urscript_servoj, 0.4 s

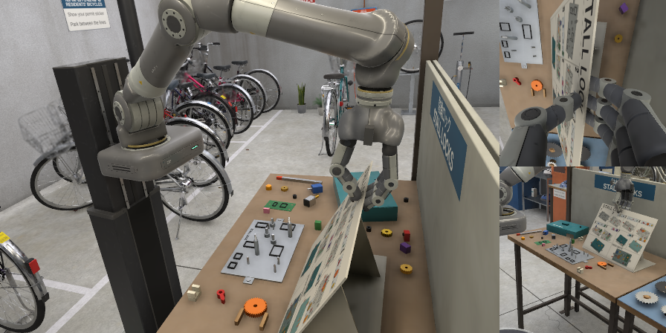R joints 20 48 22 61 -45 93 -35, 725 -107 263, -8 -1 -100, 99 14 -8, 0, tips 0 -13 175, 30 10 178, 0 10 178, -30 9 178. Torso joints 852. Base. Camera 857 -758 599, -47 80 -38, 88 47 -10
servoj([0.3474, 0.8456, 0.3837, 1.0711, -0.7941, 1.6199, -0.6159])
rq_move(255)
set_thumb([0.000, -0.013, 0.175])
set_index([0.030, 0.010, 0.178])
set_middle([0.000, 0.010, 0.178])
set_ring([-0.030, 0.009, 0.178])
set_torso([0.852])
set_base([0.000, 0.000, 0.0000])

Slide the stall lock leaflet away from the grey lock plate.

servoj([0.3920, 0.9139, 0.3469, 0.9353, -0.8171, 1.6877, -0.7548])
set_thumb([0.000, -0.005, 0.172])
set_index([0.030, 0.006, 0.177])
set_middle([0.000, 0.006, 0.177])
set_ring([-0.030, 0.006, 0.177])
